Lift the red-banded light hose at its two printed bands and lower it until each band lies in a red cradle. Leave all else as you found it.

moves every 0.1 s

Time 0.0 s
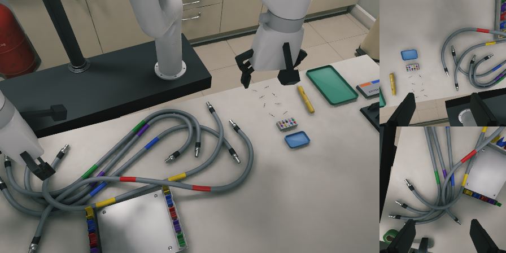C555 R414638321508600499565494424089e328551387 L543626371495600492402493480089e471552451

hold
R502501500500502499500 L498501497499504500500
R505502501500505497460 L495503493497511500460
R510504502500508496460 L491506487496516501460
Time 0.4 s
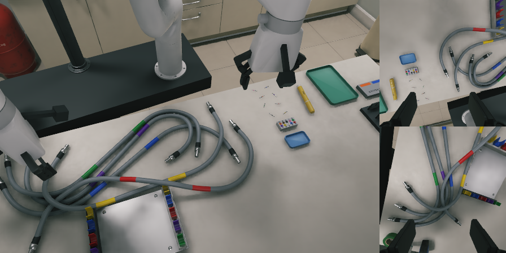C555 R415639322510599499561493421086e328551387 L542627369494599490401493490078e471552451

R514505503500509496460 L488508481496519501460
R517506504500509495460 L486510477495520501468
R516507504500509495469 L485510477495520501500
R516506503500509495500 L485511479495519501500
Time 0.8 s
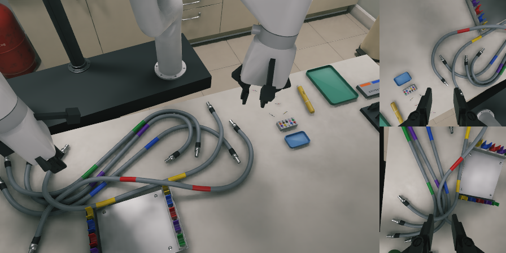C555 R422641323516599498550490414032e330551386 L537631360489598486402492518038e475552449

R516507503500509495500 L486511477495519501500
R515507503500509495500 L485511478495519500500
R516508503500509495500 L486511478495519500500
R516508504500509495500 L486512479495519501500
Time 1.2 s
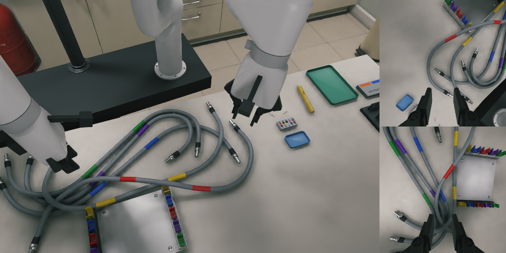C555 R429644325522597496537487408032e332552385 L531636351484597483411493545038e480552446

R515508503500509495500 L487513479495519501500
R515508504500509495500 L486513479495519501500
R515509503500509495500 L485514479495520501500
R515510503500509494500 L486514480495519501500
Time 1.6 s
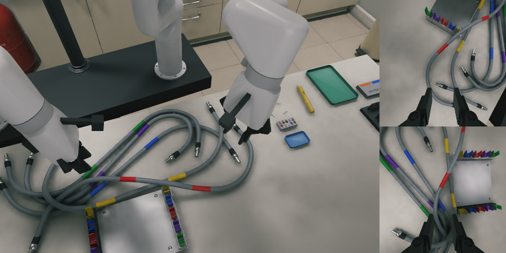C555 R435647326528596493524486404032e335552383 L525641342478596482428496569038e486553442

R514510503500509495500 L488514480494519501500
R513511502500509495500 L487515480495519501500
R515510502500509495500 L487517481495520501500
R512512502500509495500 L488517482495519500500
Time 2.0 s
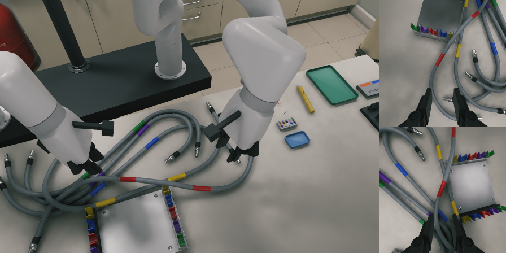C555 R440652327533594490512485402032e338553381 L521647335472594482447500585038e493555436

R513511503500509495500 L488518482495519500500
R512513503500509495500 L488519483495519501500
R511514502500509495500 L489520484495519501500
R509513502500509495500 L491519486495519501500
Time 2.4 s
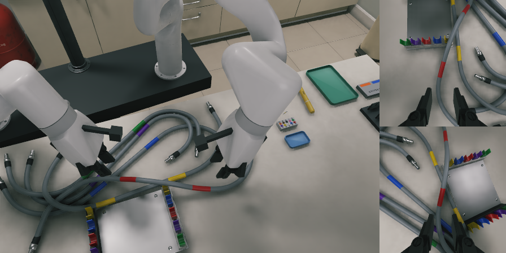C555 R446657329538591485496485401032e342554379 L516656326466593485475507597038e500559429

R509512501500509495500 L491519487495519501500
R506510501500509495500 L495516491495517501500
R504508500499508496500 L496512494495516501500e514510493
R502505500499505497500 L497506497497512500500
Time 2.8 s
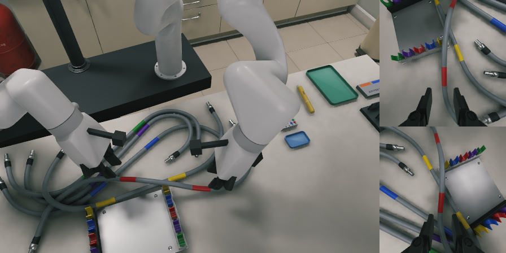C555 R448661329541589481485486402032e346555378 L514661323462592487497513599038e506564424

R502502500500502498500 L500503499
hold
hold
R500502500 L500503500
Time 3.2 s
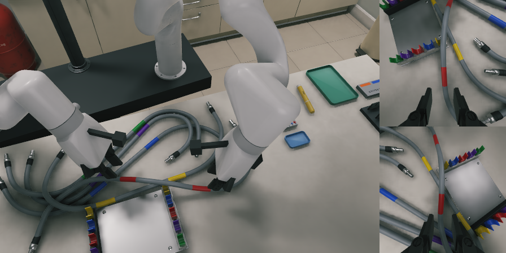C555 R448661329543588480483486402032e346555377 L513662323462592488502514599038e507565424

R501512499500501501500 L499514499500499500500
R503524499500502501500 L499526499500499501500
R503528499500502501500 L499530500500499501500
R503523499 L500525500
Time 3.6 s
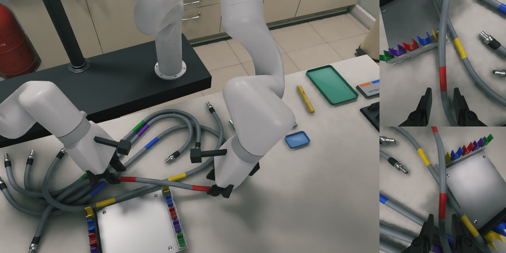C555 R449669329541589479481486403032e352557375 L513670322461591488501513599038e510567421

R502516499 L498517499499499500500
R501512499 L498512500
R501505500 L500505500
L499502500
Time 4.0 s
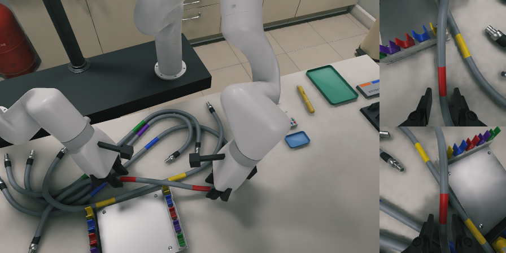C555 R450674328541589479480486403032e356559373 L513676322461591487500514599038e511569420

hold
hold
R499500500500501500468 L501500500500500500462
hold
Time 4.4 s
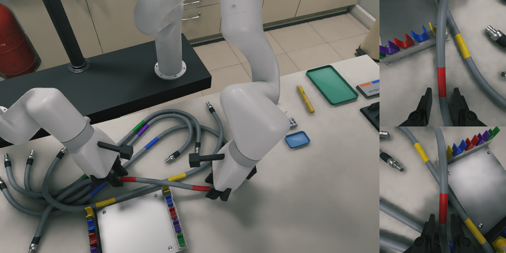C555 R449674328541589479480486403021e356559373 L513676322461591487500514599034e511569420

R500500500500500500500
hold
hold
hold
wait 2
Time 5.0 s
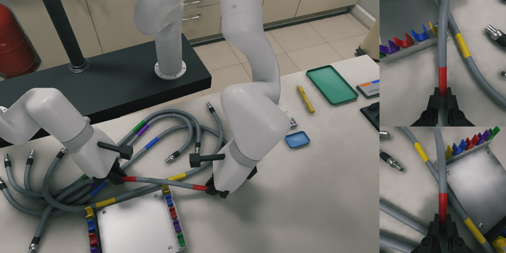C555 R449674329541589479480486403012e356559373 L513676322461591487500514599012e511569420

R503488501 L502488501
R505475502 L504475502
R509459500499498500500 L508459503499499499500
R509453498499495502500 L508453505500497499500
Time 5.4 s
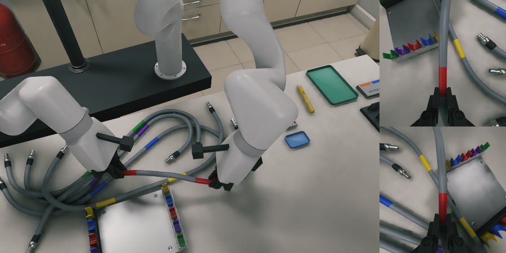C555 R451666329541589479481485403012e351557376 L515667323462591486499515599012e509566423

R510446495499493503500 L510447507500496498500
R511445495499492504500 L509446507499496498500
R510446492499492504500 L509446506499495498500
R510444490498492504500 L509446505499495498500
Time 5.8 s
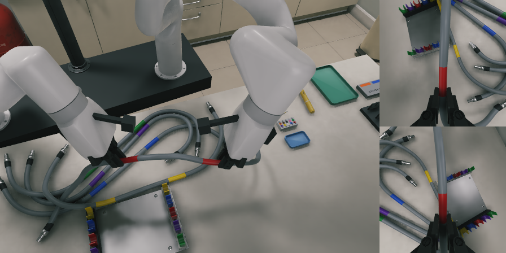C555 R455642326539590481493483402012e344554379 L519642326467592481492517598012e500558432

R509444489498491504500 L507446504499495498500
R509444489498491504500 L507446504499495499500
R508446488498491504500 L506446503499495499500
R508446487498491504500 L505448502499495498500
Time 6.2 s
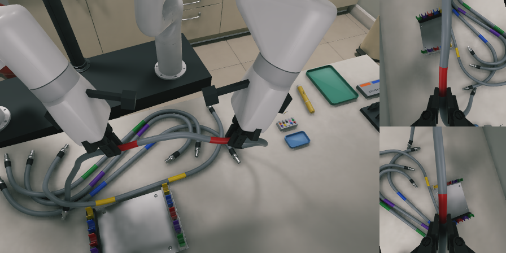C555 R459620321536592483506479402012e342554380 L522620328470593478485519597012e493555437

R507454489499493504500 L504455501499496498500
R505466491499495503500 L503467500500497499500
R503483495500497502500 L502483500
hold
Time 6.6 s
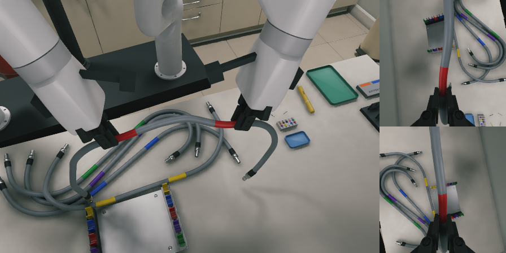C555 R460608318535592484513479403012e345554378 L523608328473593476482519596012e491554438

L499500500500500500500
hold
hold
hold
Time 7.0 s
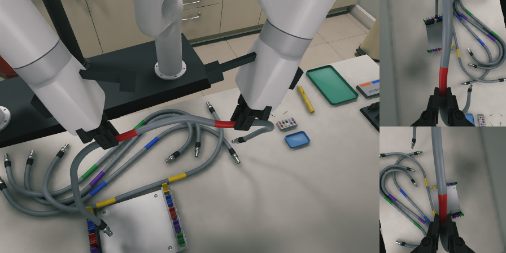C555 R460608318534593484513479403012e345554377 L523609328473593476481520596012e491554438

hold
hold
hold
hold
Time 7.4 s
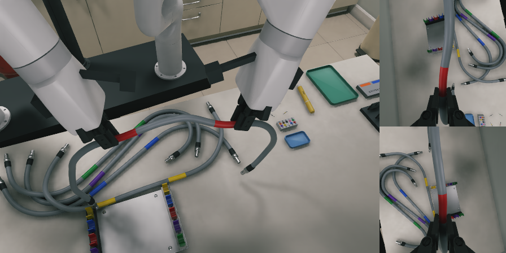C555 R460608318535593484513479403012e345554377 L523609328473593476482519596012e491554438

hold
hold
hold
hold
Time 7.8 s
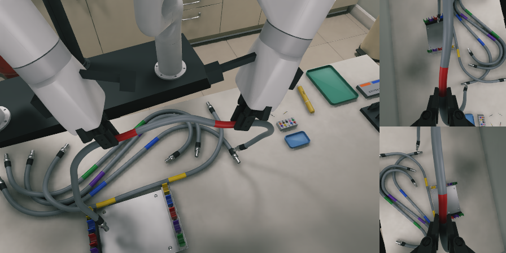C555 R460608318535593484513479403012e345554377 L523609328473593476482519596012e491554438

hold
hold
hold
hold
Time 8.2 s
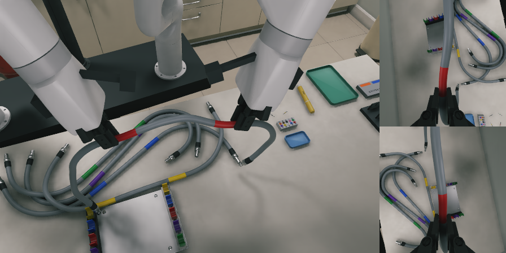C555 R460608318535593484513479403012e345554377 L523609328473593476482519596012e491554438

hold
hold
hold
hold
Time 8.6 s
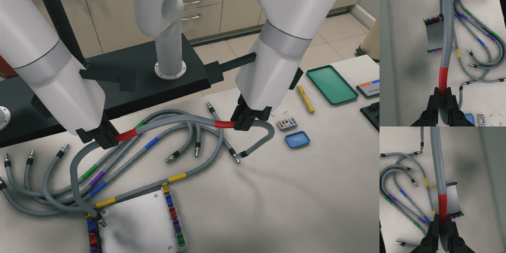C555 R460608318535593484513479403012e345554377 L523609328473593476482519596012e491554438

hold
hold
hold
hold
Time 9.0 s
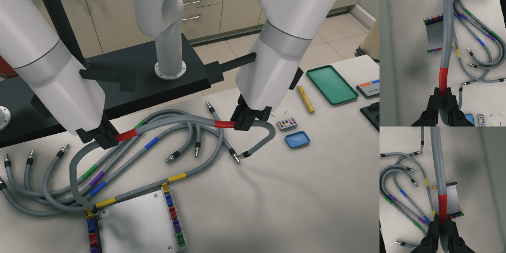C555 R460608318535593484513479403012e345554377 L523609328473593476482519596012e491554438

hold
hold
hold
hold
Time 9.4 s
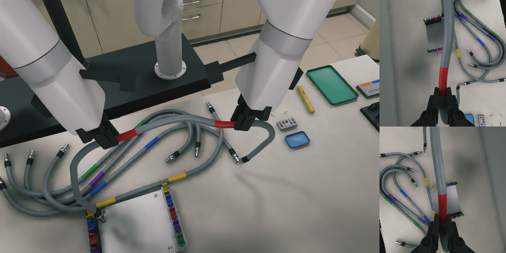C555 R460608318535593484513479403012e345554377 L523609328473593476482519596012e491554438

hold
hold
hold
hold
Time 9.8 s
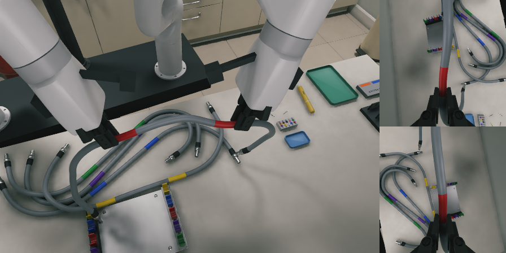C555 R460608318535593484513479403012e345554377 L523609328473593476482519596012e491554438

hold
hold
hold
hold
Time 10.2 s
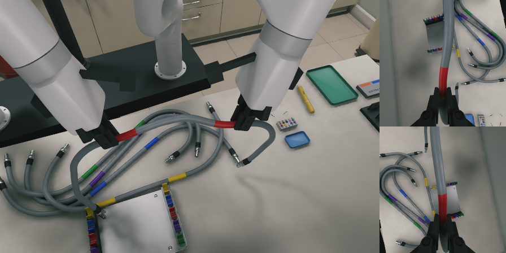C555 R460608318535593484513479403012e345554377 L523609328473593476482519596012e491554438

hold
hold
hold
hold
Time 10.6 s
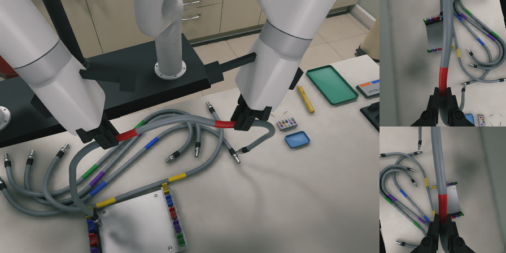C555 R460608318535593484513479403012e345554377 L523609328473593476482519596012e491554438

hold
hold
hold
hold
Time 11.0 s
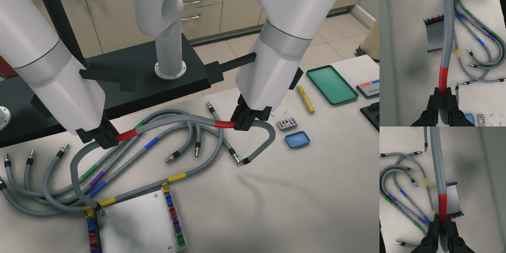C555 R460608318535593484513479403012e345554377 L523609328473593476482519596012e491554438

hold
hold
hold
hold
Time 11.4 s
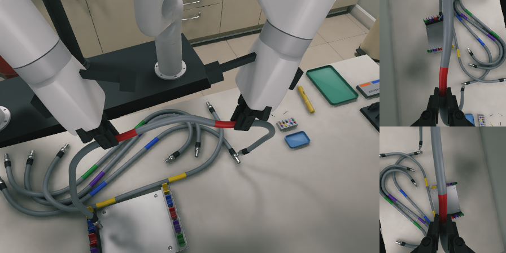C555 R460608318535593484513479403012e345554377 L523609328473593476482519596012e491554438

hold
hold
hold
hold
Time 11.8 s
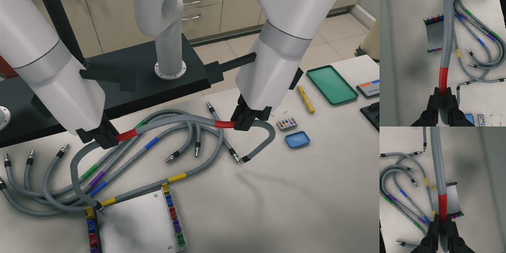C555 R460608318535593484513479403012e345554377 L523609328473593476482519596012e491554438

hold
hold
hold
hold
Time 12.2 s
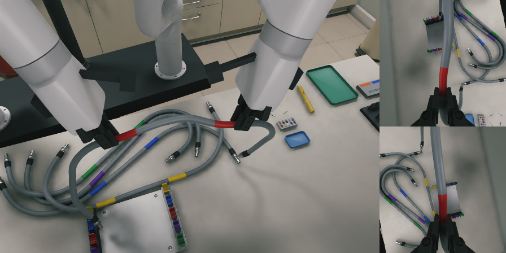C555 R460608318535593484513479403012e345554377 L523609328473593476482519596012e491554438

hold
hold
hold
hold
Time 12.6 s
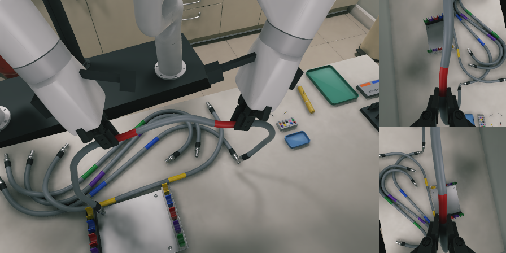C555 R460608318535593484513479403012e345554377 L523609328473593476482519596012e491554438

hold
hold
hold
hold
